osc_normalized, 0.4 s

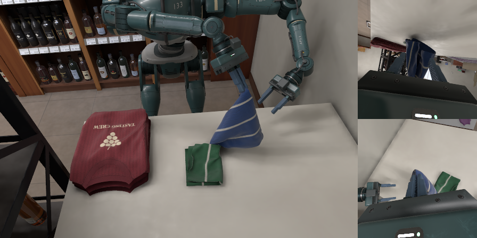R 553 247 1112, 57 40 -72, 58 -81 1, 3. L 460 385 924, 47 -73 -49, 85 53 1, 60. Base. Camera 1195 50 1678, -68 -2 -73, 4 100 -6

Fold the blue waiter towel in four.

[0.018, 0.032, -0.005, 0.006, 0.000, -0.023, 1.00, 0.016, 0.018, -0.001, -0.001, 0.001, 0.013, -0.09, 0.000, 0.000, 0.000]
